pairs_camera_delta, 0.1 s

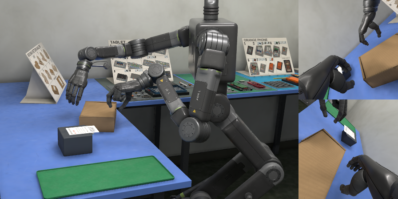R -328 3 1816, -24 93 28, -4 27 -96, 59, tips 15 10 124, 21 84 125, 4 84 125, -12 84 122, -27 86 109. L -141 27 1674, -40 90 15, 89 35 28, 30, tips 15 -24 124, 23 -69 126, 6 -69 125, -10 -41 66, -21 -39 60. Base. Camera 623, 4 -96 -28

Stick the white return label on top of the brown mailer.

R: position x=+5 y=-10 z=+0 rotation rx=+0.0 ry=+0.2 rz=-0.7 grip=-23 thumb thumb_x=+0 thumb_y=+11 thumb_z=+0 index index_x=+0 index_y=-11 index_z=+0 middle middle_x=+0 middle_y=-12 middle_z=+0 ring ring_x=+0 ring_y=-12 ring_z=+0 little little_x=-1 little_y=-11 little_z=+0 | L: position x=+6 y=+9 z=-29 rotation rx=-2.2 ry=-4.5 rz=+8.0 grip=-1 thumb thumb_x=-1 thumb_y=+0 thumb_z=+1 index index_x=+0 index_y=+0 index_z=+0 middle middle_x=+0 middle_y=+0 middle_z=+0 little little_x=+0 little_y=+0 little_z=+0 | base forward=+0 left=+0 turn_left=+0.0
